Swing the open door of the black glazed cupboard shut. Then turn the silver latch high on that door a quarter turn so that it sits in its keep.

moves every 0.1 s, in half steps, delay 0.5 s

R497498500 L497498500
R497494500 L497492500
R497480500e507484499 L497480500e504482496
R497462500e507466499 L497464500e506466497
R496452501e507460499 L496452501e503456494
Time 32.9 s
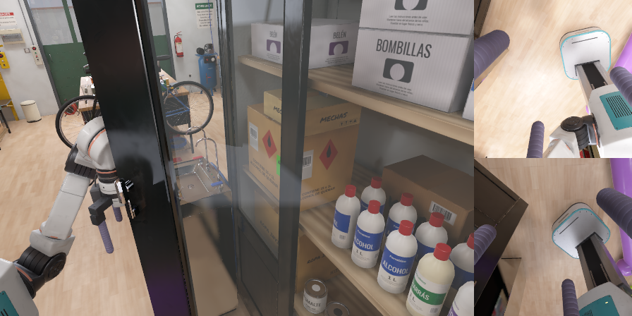C527 R413658274500600500465500406116e317600295 L426626398500600500465500406116e371607467

R496450501e507462499 L496448501e499456490
R497452500e508462500 L497452500e500458492
R497464500e507462499 L497462500e507464499
R499480501e504470496 L497480500e512476508
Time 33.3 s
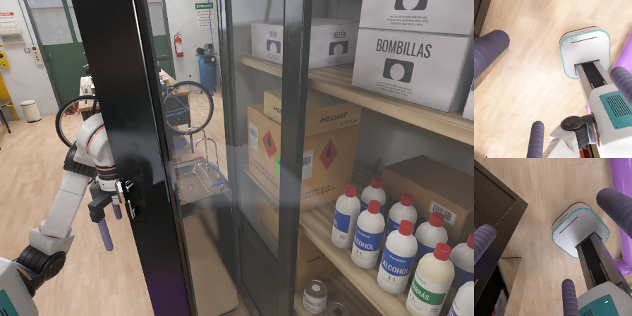C527 R414655274500600500465500406116e317598295 L426622398500600500465500406116e371605466

hold
R497500500
hold
hold
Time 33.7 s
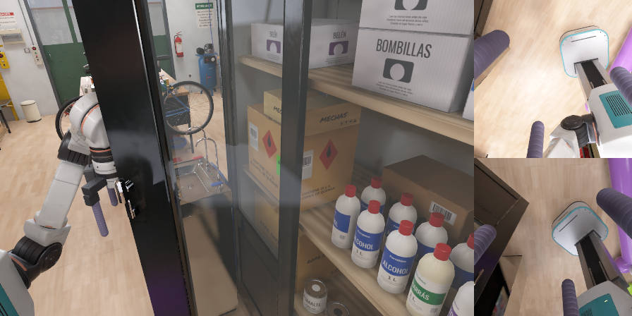C527 R413645274500600500465500406116e317589295 L426612398500600500465500406116e370595465

L494496497500500497460
L488494484503500492460
L485490468508498485460
L478486449510498475460
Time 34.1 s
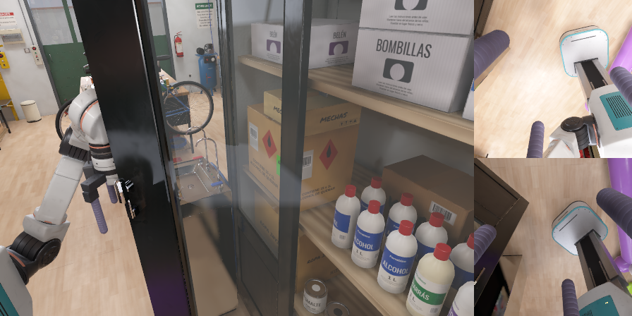C527 R413644274500600500465500406116e317585295 L426611398500600500465500406116e372592467

L476486435511498468460e496486463
L485486433513498467460e499486455
R497498500 L496490436513496467470e500484449
L507490439512496465500e501488448
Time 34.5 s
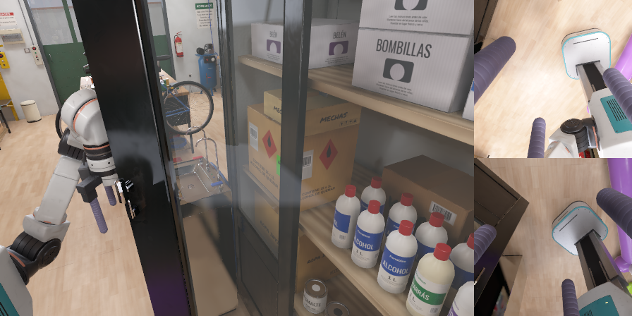C527 R413643274500600500465500406116e317585295 L425610396504600502465503406089e371592466

L515490446512496465500e503492446
L521490449512498465500e505494446
L527490449512498465500e508496447
L532490455512496465500e513500445
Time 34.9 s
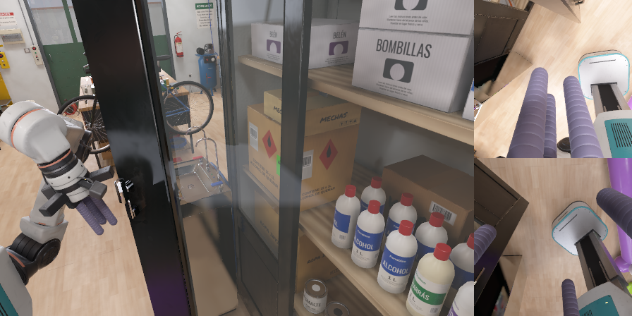C527 R413643274500600500465500406116e317585295 L422607382527596512470520407017e369588458

L536490459512496465500e512504448
L541490465512496465500e515506451
L544490471512496465500e518508454
L546488477513496464500e520510460
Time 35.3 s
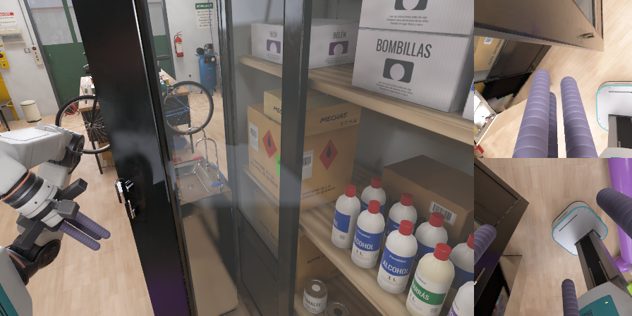C527 R413643274500600500465500406116e317585295 L426606369551583521480536409016e368585447

L549486485513496467500e523514463
L547488492511496471500e523514471
L541490498510496475500e521514478
L528492501508498479500e519512485
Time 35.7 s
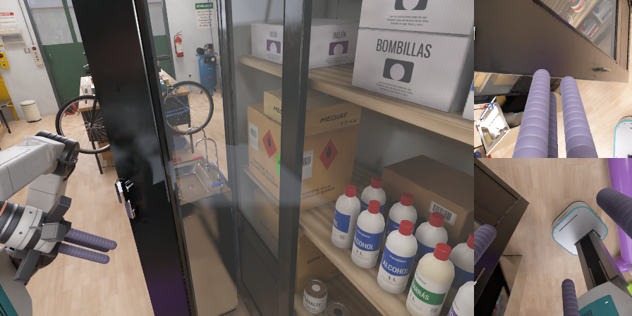C527 R413643274500600500465500406116e317585295 L435604360569565531494548412016e370585435

L518492502505498485500
L508494503
hold
hold
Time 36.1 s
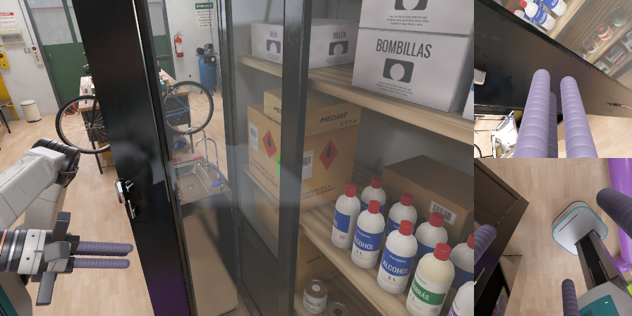C527 R413643274500600500465500406116e317585295 L446602356581544539509556418016e374587427

hold
hold
hold
L497498506
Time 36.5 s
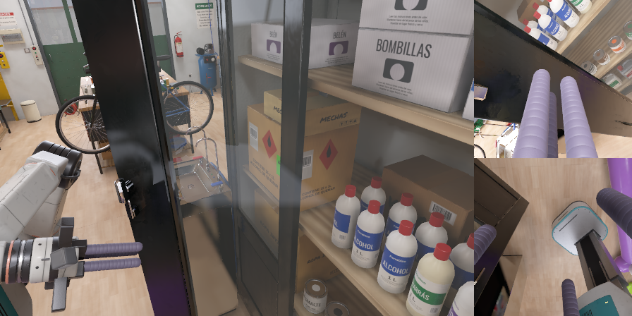C527 R413643274500600500465500406116e317585295 L450600356584535541516557420016e375589425

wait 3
L502498514501500499500
L504498526503500497500
L508500536502502496500
L509500543503502494500e518508538
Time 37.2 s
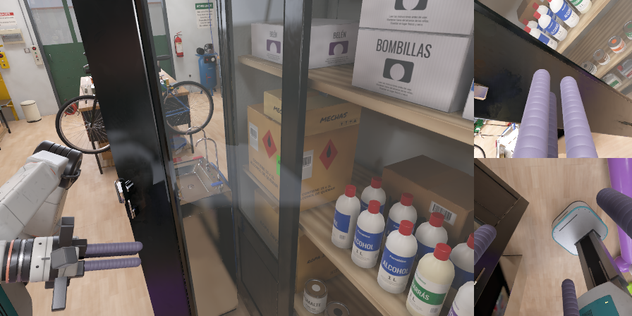C527 R413643274500600500465500406116e317585295 L450600356584535541515557420016e375588426

L513498550503500494500e519512542
L519498556502500496500e519512548
L525498566503500497500e521516556
L528498575506500497500e523520558
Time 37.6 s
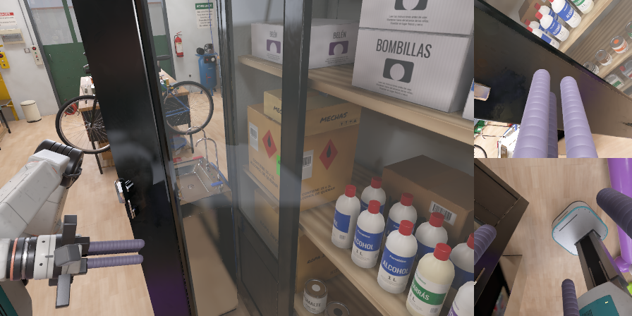C527 R413643274500600500465500406116e317585295 L451601359584534542516558420016e376588428

L532498579e524526562
L536498584503498497500e525530566
L538498587504498499500e525536566
L540498585504498499500e525540564
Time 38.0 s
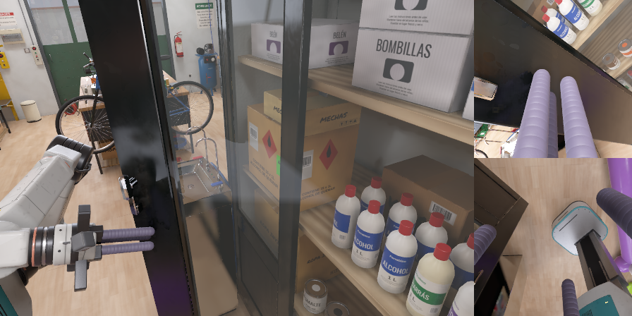C527 R413643273500600500465500406116e317585295 L454601368586530541517559421015e378590438

L544498584504498499500e524542559
L547498582506498497500e523544555
L550498579504498499500e520546549
L552496577504498499500e519546545
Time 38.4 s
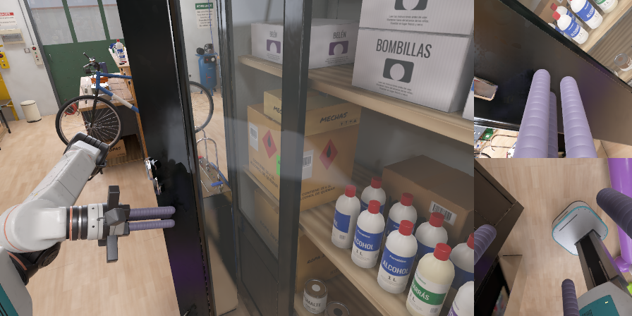C527 R413643274500600500465500406116e317585295 L462600385587527542518561423015e383595453

L553496576506498500500e516544542
L554498575506498500500e514540536
L556498573506498497500e511536530
L557496572506498497500e510534526
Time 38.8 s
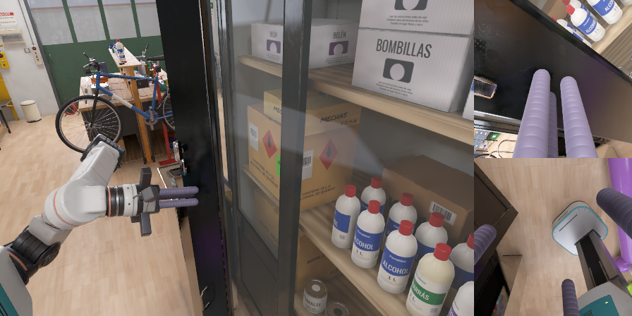C527 R413643274500600500465500406116e317585295 L472601404586525544520564426016e387604468

L560496569504498499500e510530520
L563496567504500499500e511526515
L563498564507500499500e509524510
L564498561509500498500e510520505
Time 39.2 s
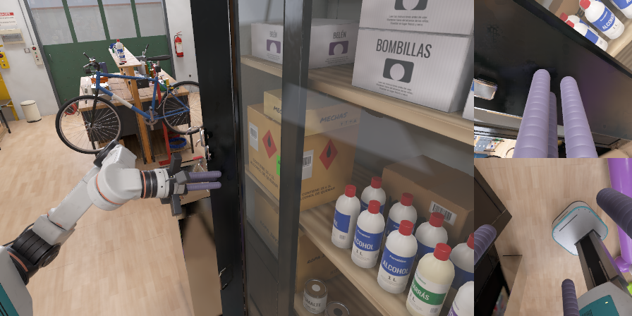C527 R413643274500600500465500406116e317585295 L485600421586523546520567429016e390613477

L563496554507500496500e511516501
L559496550506502497500e511514498
L557496545507502496500
L556496541507502496500
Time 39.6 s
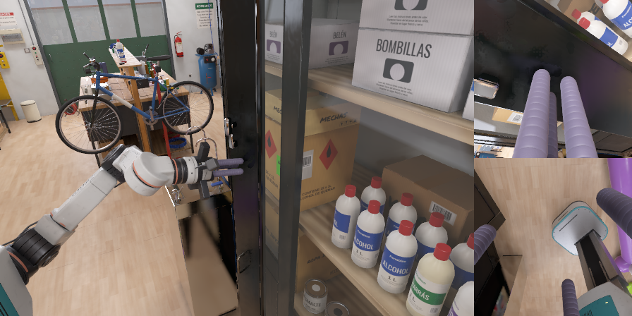C527 R413643274500600500465500406116e316584295 L499600437585521548521570431016e392620483

L552494534509504498500
L550494531509504498500
L547496528507504496500
L544496525507504496500
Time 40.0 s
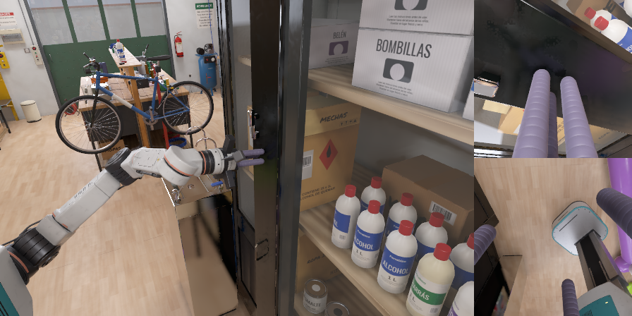C527 R413643274500600500465500406116e316585295 L514600450585518549522573435016e394624484

L539496522510504496500
L536496519510506496500e516510485
L533494516509506498500e516510485
L530494516509504498500
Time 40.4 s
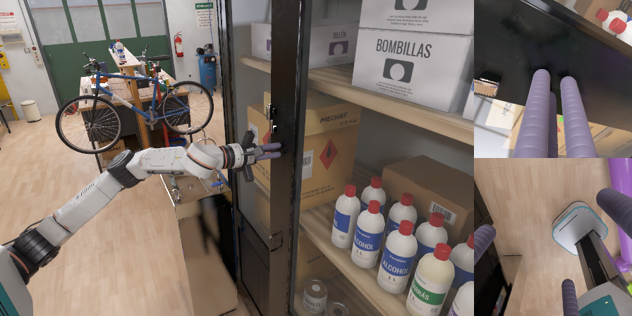C527 R413643274500600500465500406116e316585295 L527600460586513549522577440016e396625482

L526494514507504496500
L524496511509506498500
L518496508509506498500
L514496506510504496500
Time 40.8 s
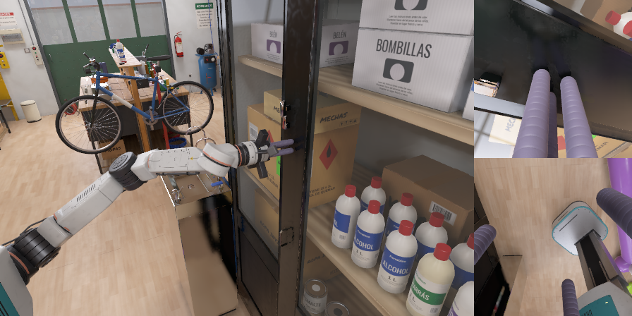C527 R413643274500600500465500406116e316585295 L537600466588508547522580444016e398626480

L511496506509504498500
L508496503507504499500
L503496500506504500500
L496496498
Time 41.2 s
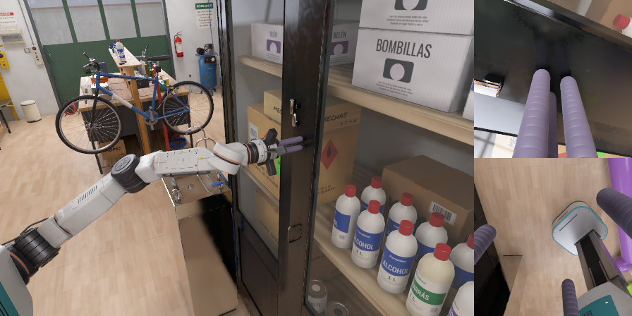C527 R413643274500600500465500406116e316584295 L545600469590504544521583449016e401627477

L493496498501500499500
hold
hold
hold
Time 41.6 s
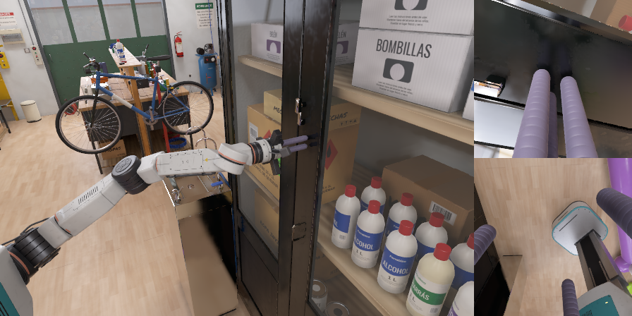C527 R413643274500600500465500406116e316584295 L548600471591501542521586454016e401628477

hold
L494496497
L495494494
L495494494
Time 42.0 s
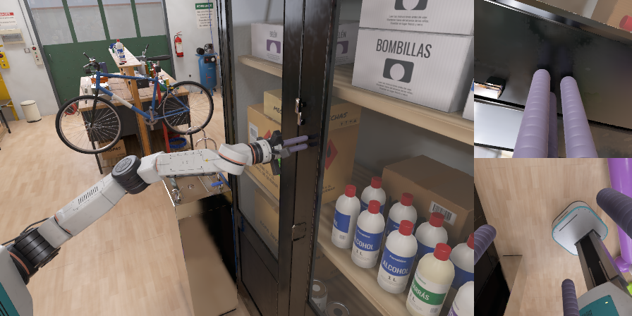C527 R413643274500600500465500406116e316584295 L548600471591500541521587455016e401628477

hold
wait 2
L478486493500500500540
L462474488500500500540
L455456489499500499540
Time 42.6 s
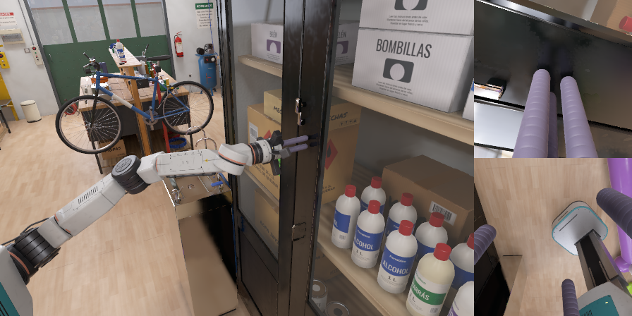C527 R413643274500600500465500406116e316584295 L548599470591500541521587455016e401628477

L455442492499500499540
L463432498500500500525e495484491
L476428506e502480479
L492428512e507476466
L503430519
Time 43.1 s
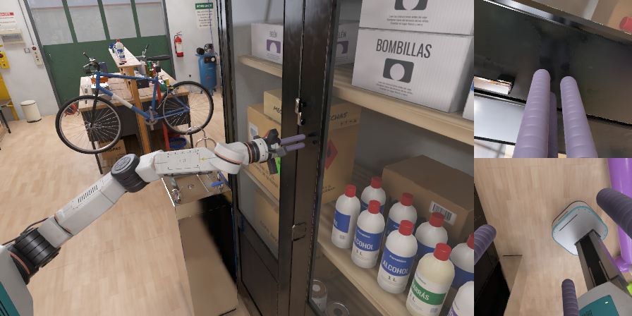C527 R414643274500600500465500406116e316584295 L545597469591500541520587455017e399627479

L513448520500500500500
L519464518500500500478
L522480515
L518490511
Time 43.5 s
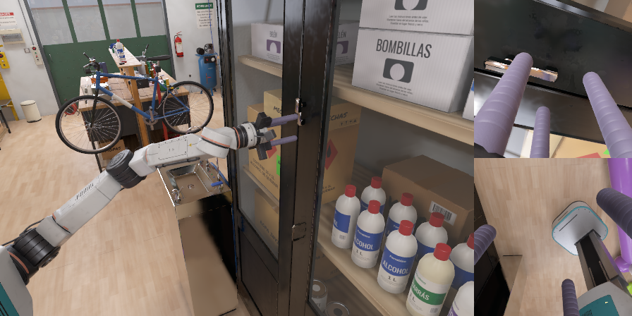C527 R413643274500600500465500406116e316585295 L537583469591500541521587455062e396623479

L507496505
L497496500
hold
L493496498499500499474
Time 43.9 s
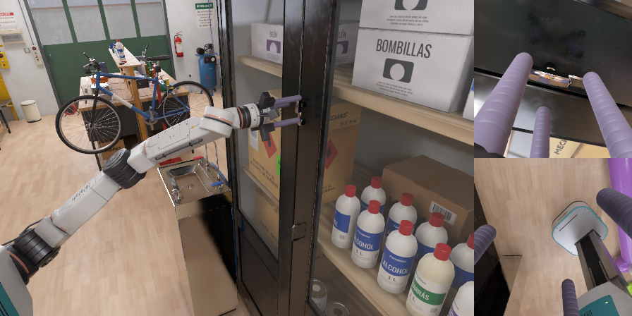C527 R413643274500600500465500406116e316585295 L541572474591500541520587454062e399618470

hold
L496498498
hold
hold
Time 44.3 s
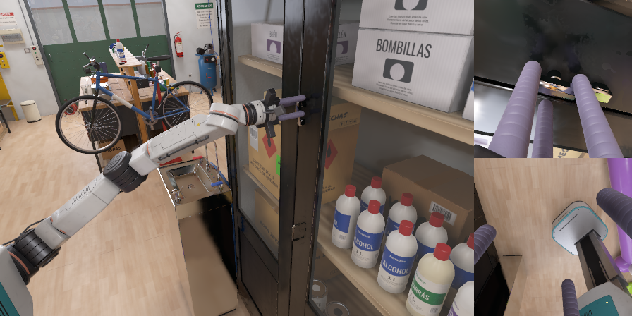C527 R414643274500600500465500406116e316585295 L544571476591500541520587454040e401618465

L494498500500498500500
L494498500504498502500
L494496500524498511500
L494496500549498521500
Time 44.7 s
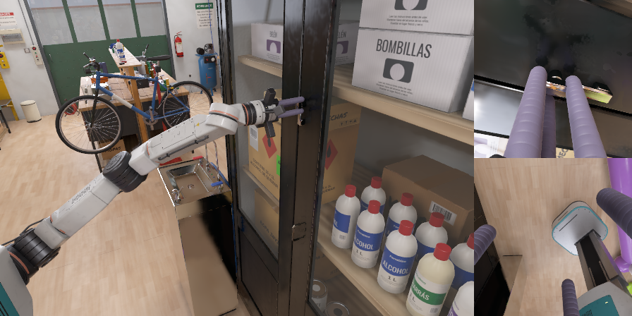C527 R413643274500600500465500406116e316585295 L544571475591500541521586454024e401618466

L494494500564498529500
L496494498572498532500
L496494498573498533500e507502480
L496494498575498532500
L496494498575498532500
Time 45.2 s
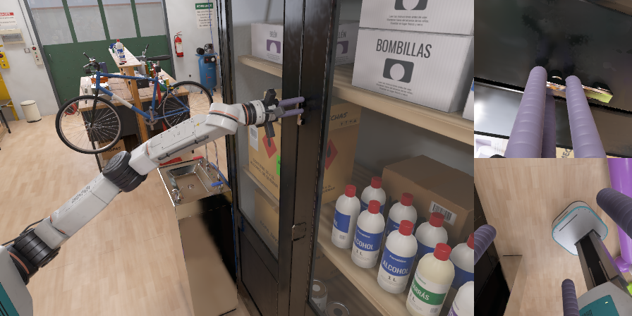C527 R413643274500600500465500406116e316585295 L544571475591500541518590460024e401618465

L496494498574498530500
L496494498574498530500
L496496498571498530500
L496496498565498527500
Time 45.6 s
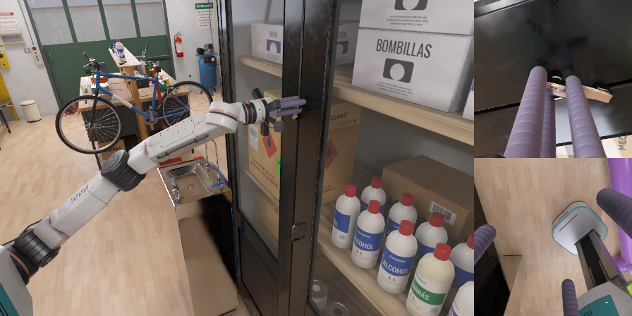C527 R413643274500600500465500406116e316585295 L544570475591501540495599510024e400617464

L494496500543498518500
hold
hold
L493494501504500499526
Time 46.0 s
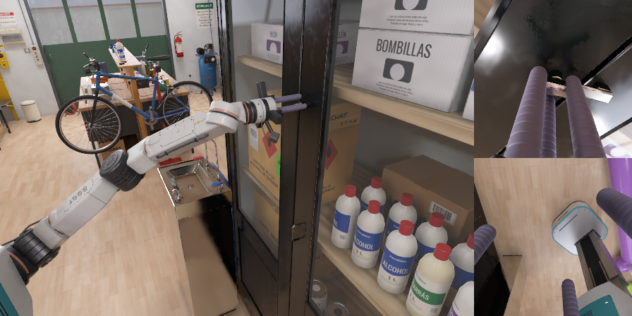C527 R413643274500600500465500406116e316584295 L545570474591501541473576559024e400615463

hold
hold
L494496500
hold
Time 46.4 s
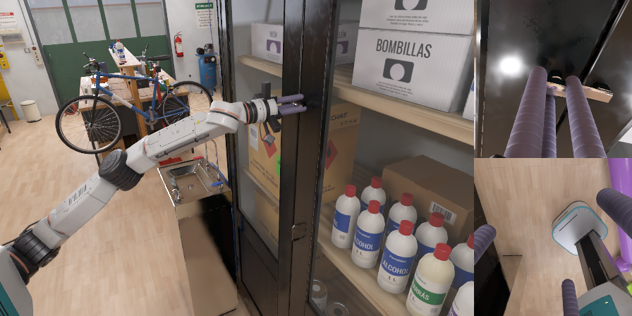C527 R414643274500600500465500406116e316584295 L545570474591501541464551579024e400614462

hold
L495498494500500500530
L479498489e497504514
L457496482e483500540
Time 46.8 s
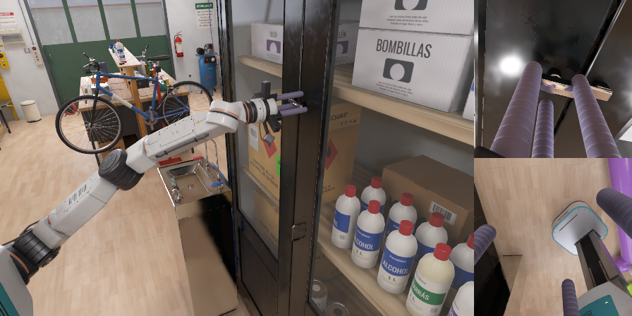C527 R413643274500600500465500406116e316584295 L545569475591501541464549579050e399614462

L440494479
L429490473
L422490468
L415488463
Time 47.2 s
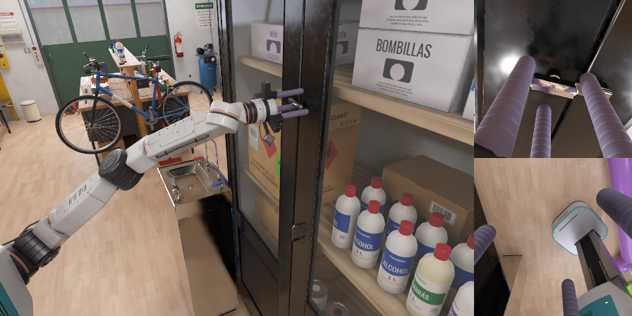C527 R414643274500600500465500406116e316584295 L545570474591500541464549579066e400614462

L408484462e467496538
L412480466e473498530
L428480474
L455486484
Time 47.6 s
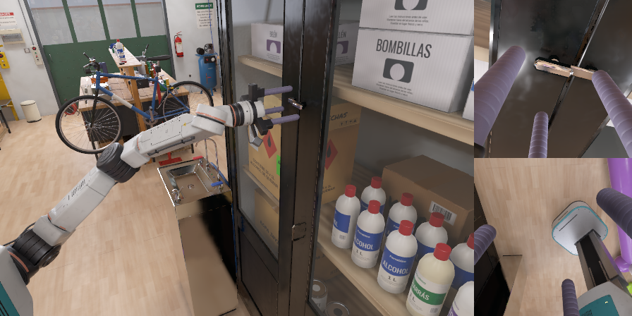C527 R413643274500600500465500406116e316585295 L534569470591500541464549579080e392613474

hold
hold
hold
hold
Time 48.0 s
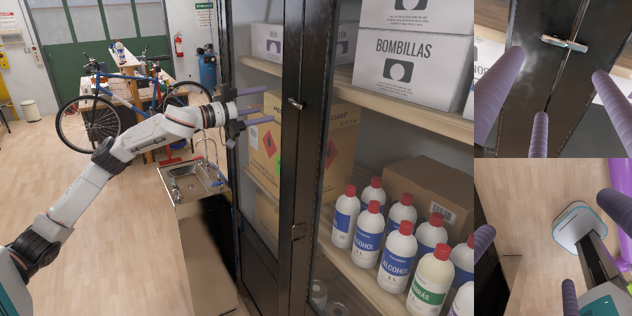C527 R413643274500600500465500406116e317585295 L515566462591500541465549580080e384613484

hold
hold
hold
hold
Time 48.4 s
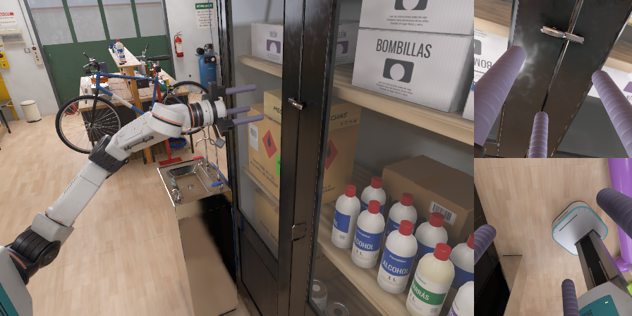C527 R413643274500600500465500406116e317585295 L510565460591500541464549579080e382612486

hold
hold
hold
hold
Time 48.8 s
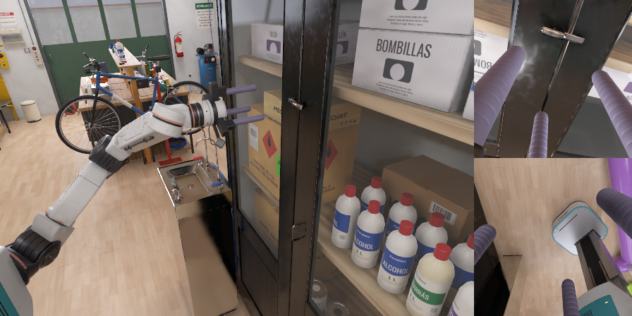C527 R413643274500600500465500406116e317585295 L510565460591500541464549579080e382612486

hold
hold
hold
hold
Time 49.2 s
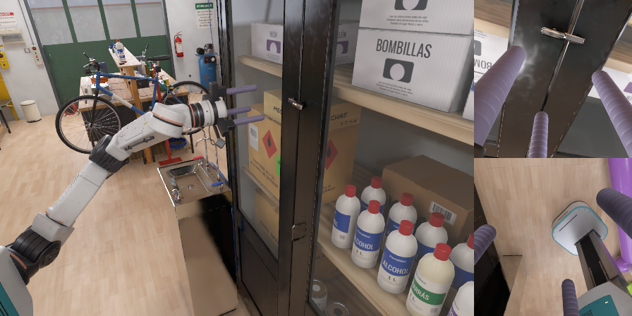C527 R414643274500600500465500406116e317585295 L510565460591500541464549579080e382612486

hold
hold
hold
hold
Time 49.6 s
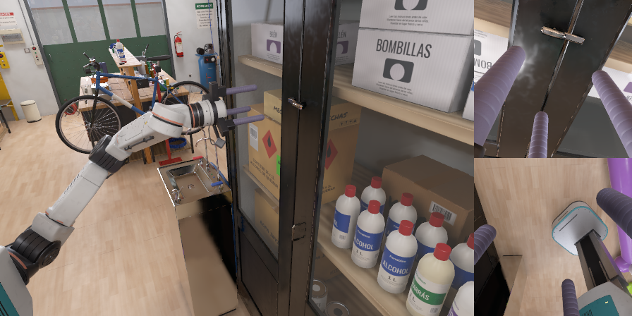C527 R413643274500600500465500406116e317585295 L510565460591500541464549579080e382612486

done
